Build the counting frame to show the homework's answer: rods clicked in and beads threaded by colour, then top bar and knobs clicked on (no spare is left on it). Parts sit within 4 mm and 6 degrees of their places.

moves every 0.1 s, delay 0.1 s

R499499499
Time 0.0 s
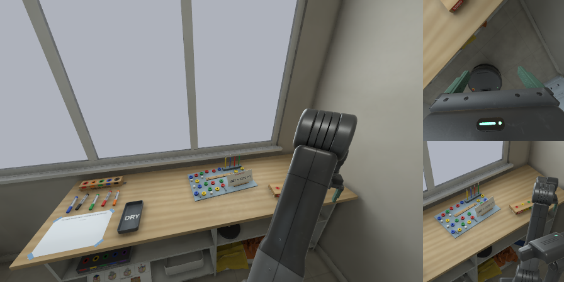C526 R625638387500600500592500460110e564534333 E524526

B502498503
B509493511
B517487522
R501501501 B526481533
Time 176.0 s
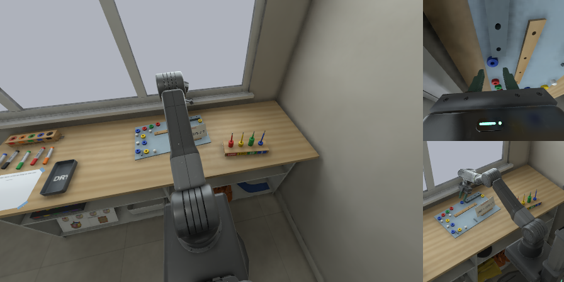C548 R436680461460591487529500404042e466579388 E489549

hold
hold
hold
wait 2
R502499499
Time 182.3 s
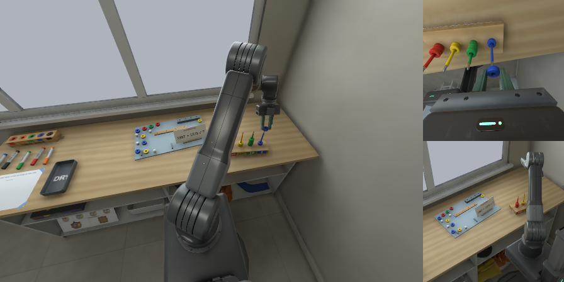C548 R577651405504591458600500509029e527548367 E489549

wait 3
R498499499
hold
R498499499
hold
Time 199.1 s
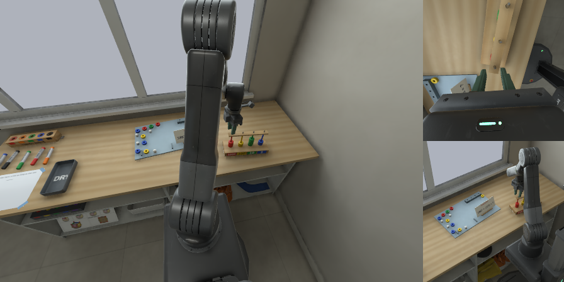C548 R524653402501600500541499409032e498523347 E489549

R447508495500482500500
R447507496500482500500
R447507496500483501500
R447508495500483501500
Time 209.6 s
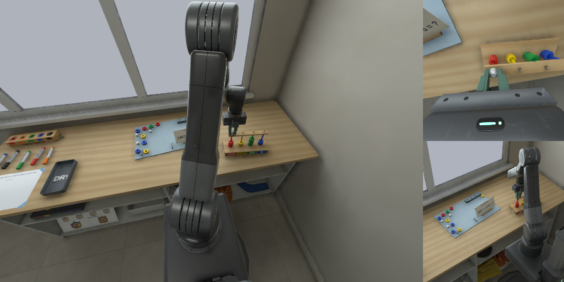C548 R531656401500600500600500508017e504525349 E489549

hold
R499496499
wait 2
R499496499500500500515
hold
R499497499
hold
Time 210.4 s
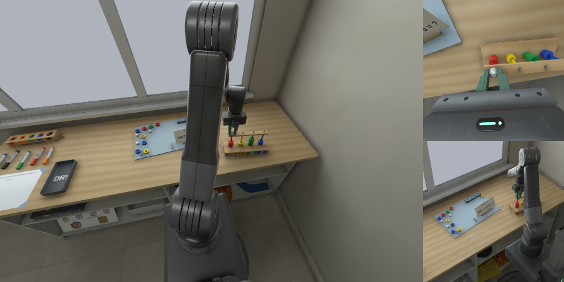C548 R531655402500600500600500508032e504525349 E489549

R500496499
R500489499
R493481500
R482476502
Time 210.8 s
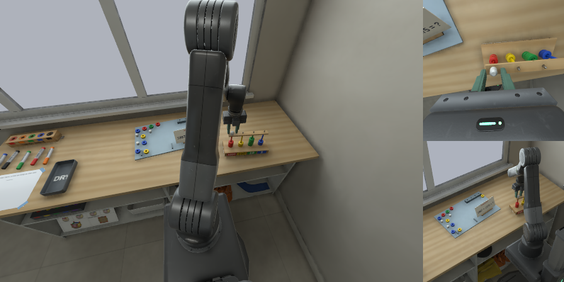C548 R531652402500600500600500508032e502523346 E489549

R469482506
R457497510
R451508512
R449512513
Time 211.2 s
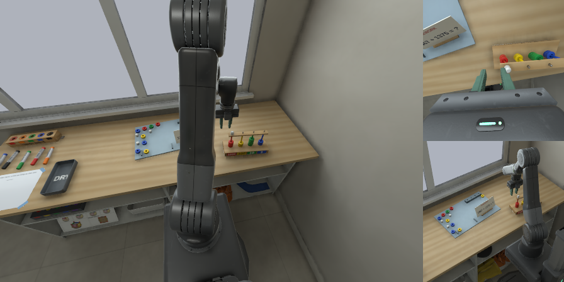C548 R516647406501600500600499508032e494522346 E489549

R449511512
R449511512
R449511513
R450511512
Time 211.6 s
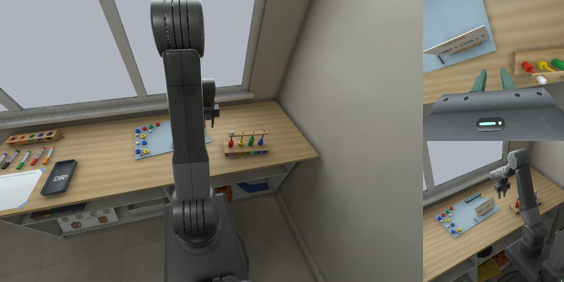C548 R493652412501600500600499508032e483526351 E489549

R450510512
R450510512
R450511512
R450511512
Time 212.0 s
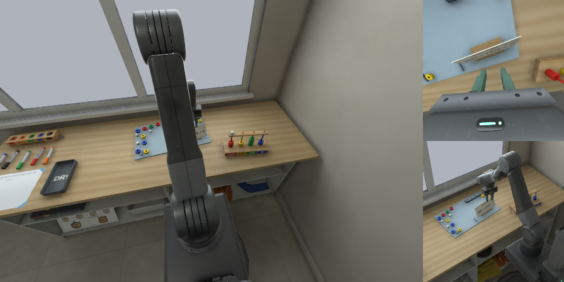C548 R471657417501600500600499508032e471531355 E489549

R450511512
R450511513
R450511513
R450510512
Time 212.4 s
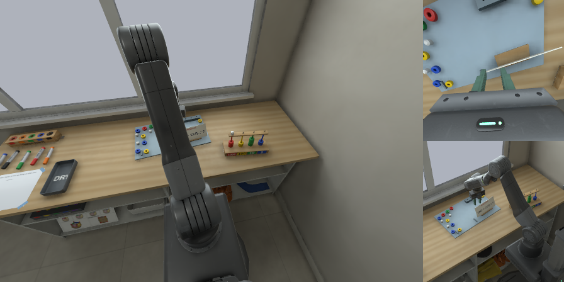C548 R449663424501600500600499508032e458539360 E489549

R451510512
R451511513
R451511513
R450510512
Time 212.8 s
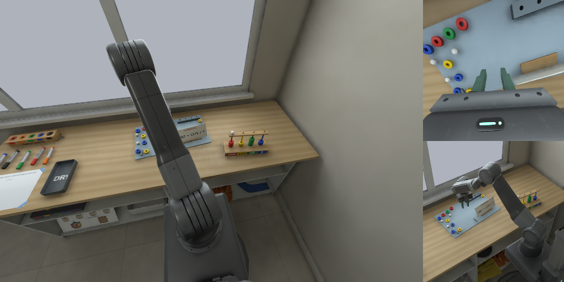C548 R426668429501600500600499508032e446550363 E489549

R453512512
R457514511
R467516508500500501500
R482518504
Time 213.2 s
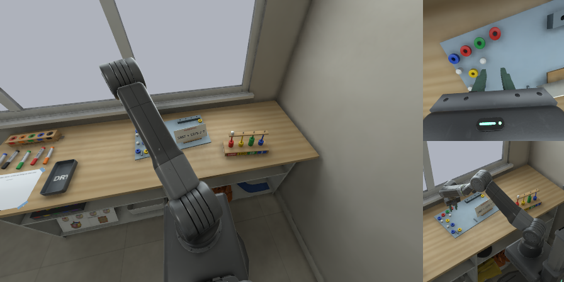C548 R406674435501600500600499508032e436563366 E489549

R494515502
R499509500
R500503500
hold
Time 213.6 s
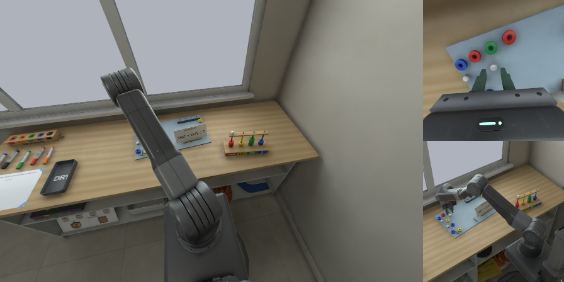C548 R403680436500600500600500508032e434567367 E489549

hold
hold
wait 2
R503499499
hold
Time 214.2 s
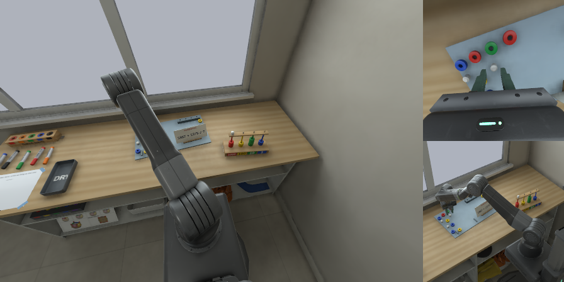C548 R403680436500600500600500508032e434567367 E489549

hold
hold
R501505500
R501511501
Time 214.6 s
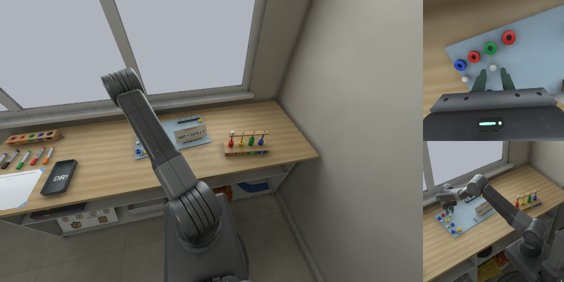C548 R403681436500600500600500508032e434567367 E489549

R501514501
R501513500
R501509499
R501505499
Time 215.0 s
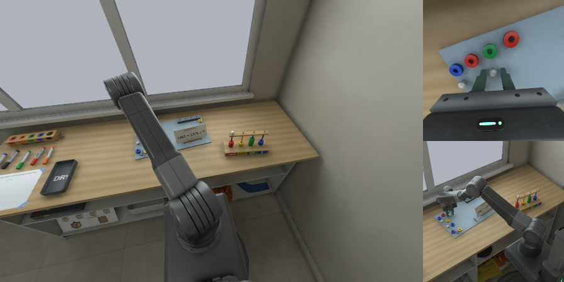C548 R403687436500600500600500508032e433571369 E489549

hold
hold
R501499499500500500468
hold
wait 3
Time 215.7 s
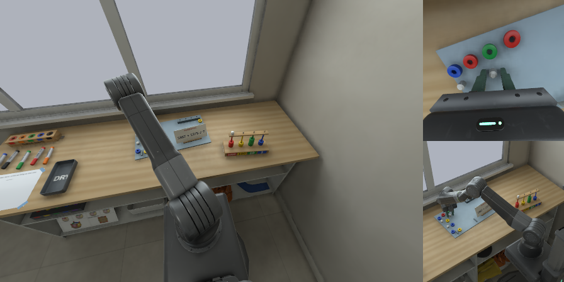C548 R403687436500600500600500508024e433572369 E489549

hold
hold
hold
R501492499
R502483499
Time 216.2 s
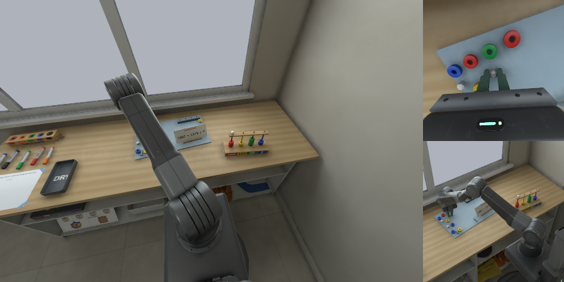C548 R403686436500600500600500508017e433571369 E489549

R507471498
R514463497
R526463494
R537469491
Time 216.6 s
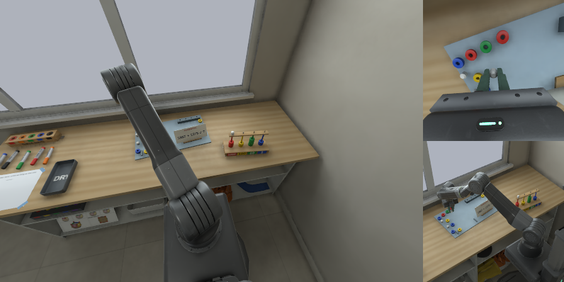C548 R410672435500600500600500508017e439559365 E489549

R545478489
R549486488
R551490488
R551490488
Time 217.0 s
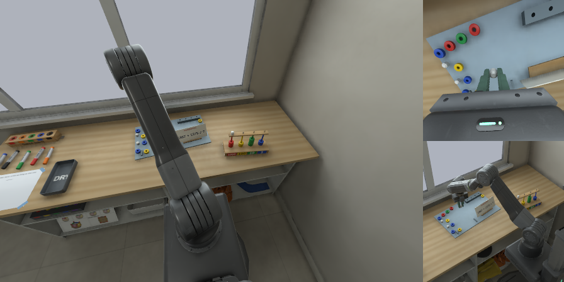C548 R430665430500600500600500508017e450546362 E489549

R550490488
R550490488
R550490488
R550490488
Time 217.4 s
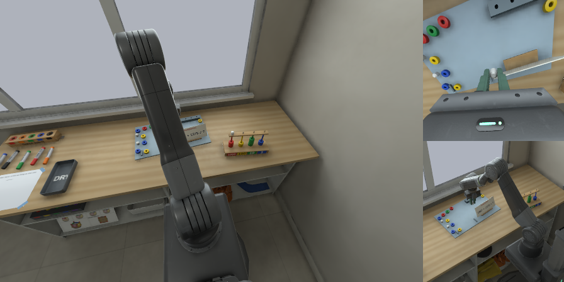C548 R452661425500600500600500508017e462537359 E489549

R550490488
R550491488
R549491488
R549490488
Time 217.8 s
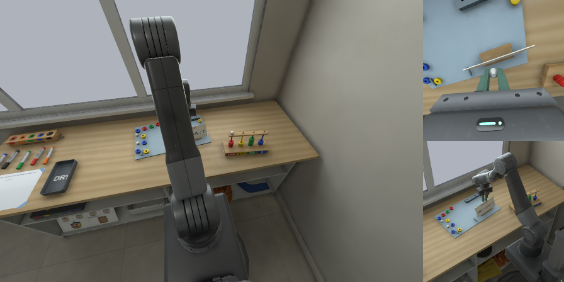C548 R474657420500600500600500508017e474531356 E489549

R550490488
R550490488
R550490488
R550491487
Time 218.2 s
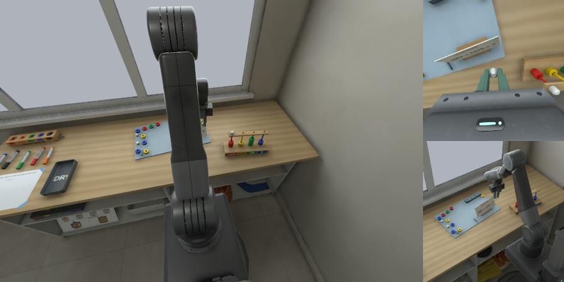C548 R496653415500600500600500508017e486526352 E489549

R549491488
R549490488
R549490488
R549490488
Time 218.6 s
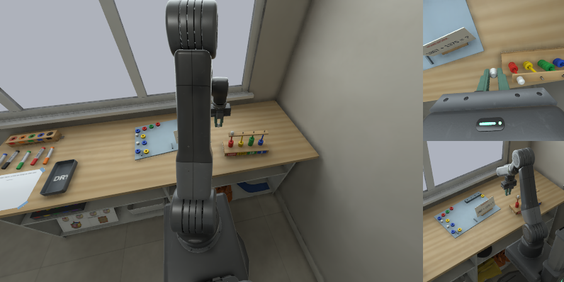C548 R518649409500600500600500508017e497524349 E489549

R549490488
R549491488
R545495488
R539501490
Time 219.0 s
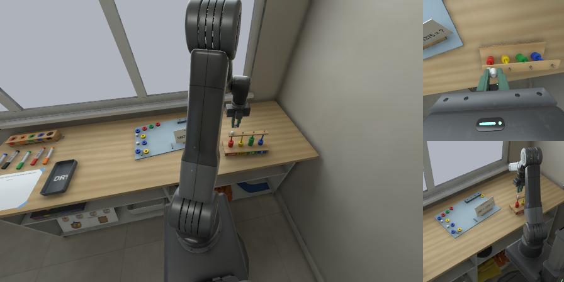C548 R539646405500600500600500508017e507523346 E489549

R525509493
R511514496
R502511499
R500506499
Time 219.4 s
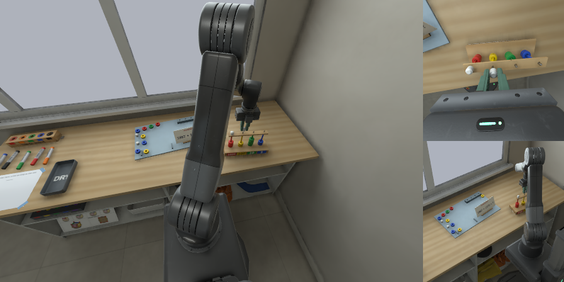C548 R547651403500600500600500508017e511526348 E489549

hold
R499500499
hold
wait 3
R498499498
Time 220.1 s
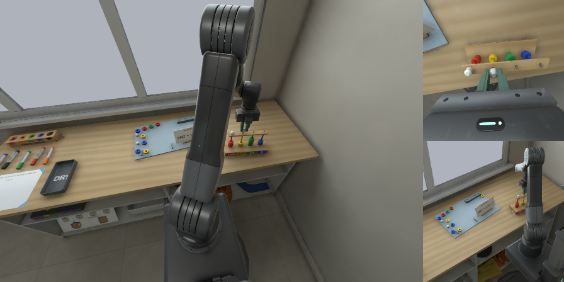C548 R547651403500600500600500508017e511526349 E489549

R497499498
hold
hold
hold
R499501499
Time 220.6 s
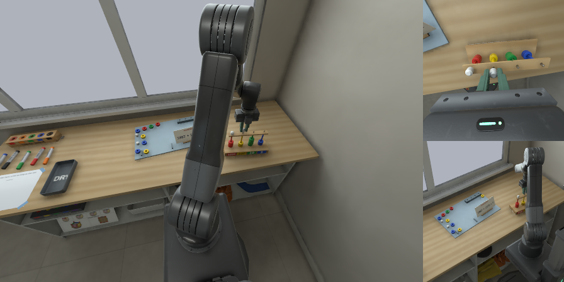C548 R546651403500600500600500508017e511526349 E489549

R499502500
R500504500
R500505499
R499505498
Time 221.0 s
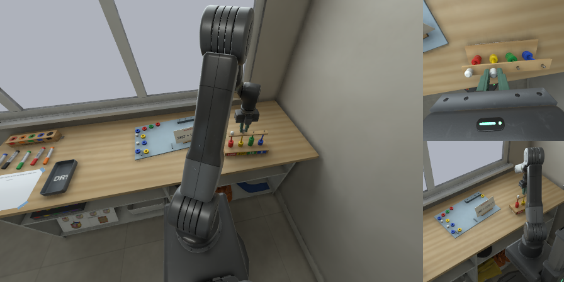C548 R546653403500600500600500508017e511527350 E489549

R499506498
R499507499
R500508499
R499508499
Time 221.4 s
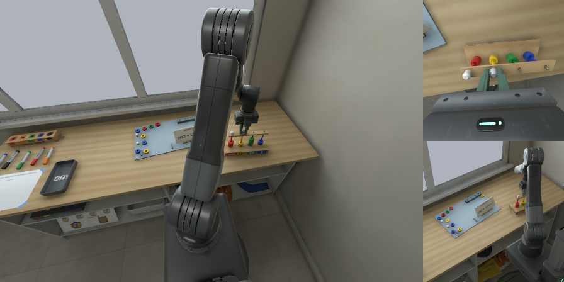C548 R546655403500600500600500508017e512528352 E489549

R499510499
R499510499
hold
R499507499
R499503499
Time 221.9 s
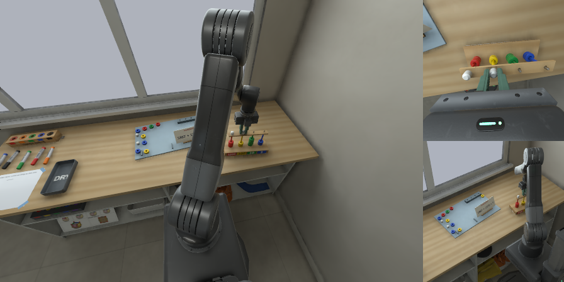C548 R546656403500600500600500508017e512528352 E489549

R499500499
R499498499
R499497499
hold
hold
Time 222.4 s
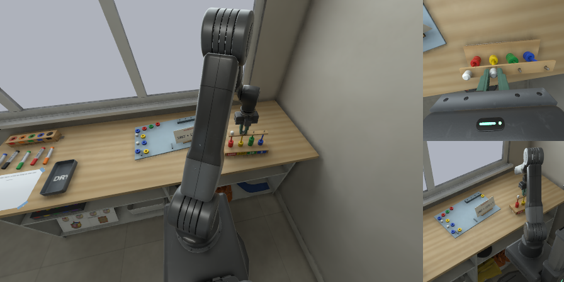C548 R546656403500600500600500508017e512528351 E489549

hold
hold
R499496499500500500515
hold
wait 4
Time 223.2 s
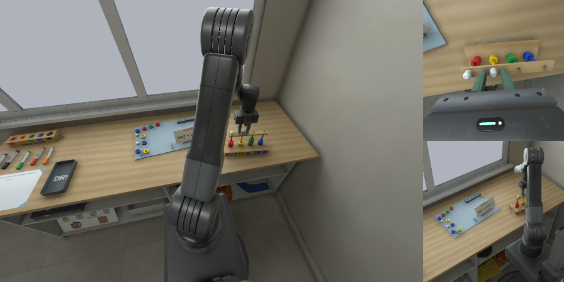C548 R546655403500600500600500508032e512528351 E489549

R500497499
R500489498
R493481498500501500500
R482475499500503500500
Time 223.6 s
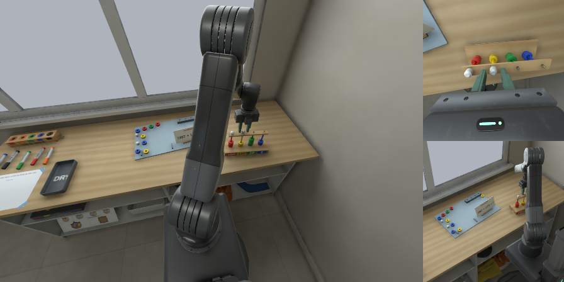C548 R545650403500600500600500508032e510525348 E489549

R468481500500505500500
R455495501500507500500
R449506502500509500500
R447510501500509500500
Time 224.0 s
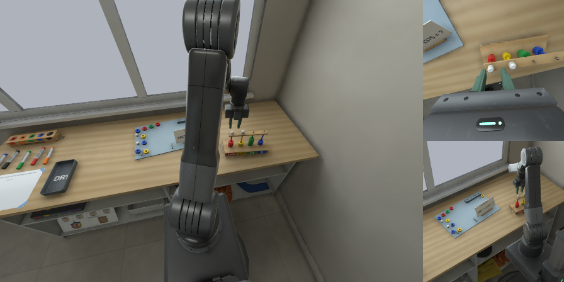C548 R528647404501600500600499497032e501522345 E489549

R447510501501509500500
R447509501501509500500
R448509501500509501500
R448509501500509501500
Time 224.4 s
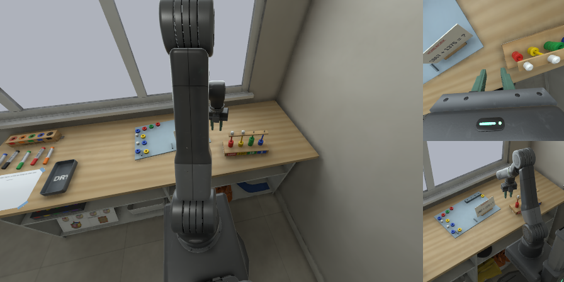C548 R504652405501600500599499483032e490522347 E489549

R448509502500509501500
R447509501500509501500
R448509501500509500500
R448509501500509500500
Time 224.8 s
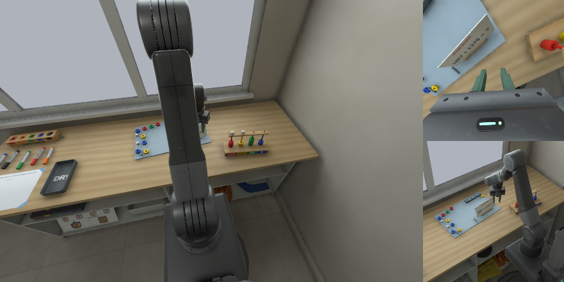C548 R481656406501600500595499470032e477525349 E489549

R448509502501509501500
R448509502501509501500
R448509501500509501500
R448509501500509501500
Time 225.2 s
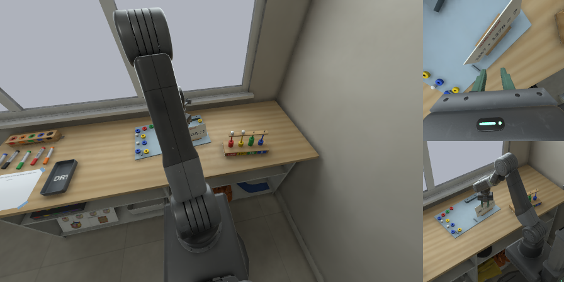C548 R458660407501600500590499456032e465529350 E489549

R448509501500509500500
R449509502500508500500
R449509502501508501500
R449510501500509501500
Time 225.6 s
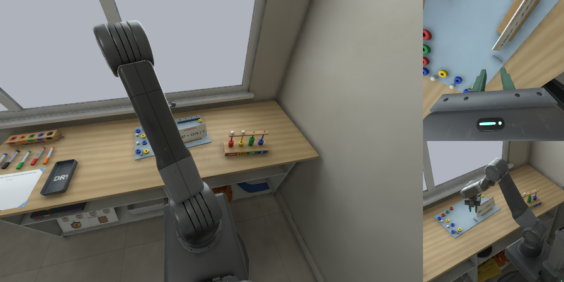C548 R435665408501600500583499445032e452535351 E489549

R448509501500509501500
R448509502501509501500
R449509502500509500500
R449509502500509500500
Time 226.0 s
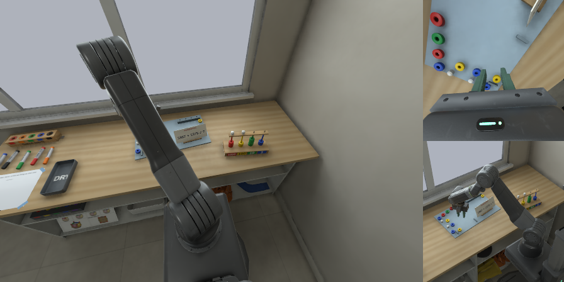C548 R411669409501600500575499434032e439544352 E489549

R451510501500508501500
R455512501500508501500
R466515501501506501500
R482518500501503501500
